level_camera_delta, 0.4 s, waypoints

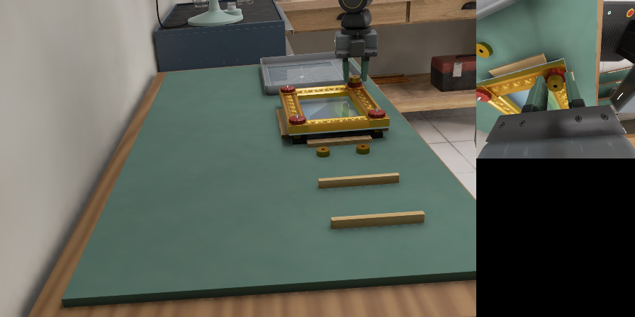R 258 359 1213, 0 100 0, 99 0 -11, 31. Base. Camera 448, -3 42 91, 100 8 0

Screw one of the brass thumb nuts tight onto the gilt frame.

R500500501501393501469 B500500500
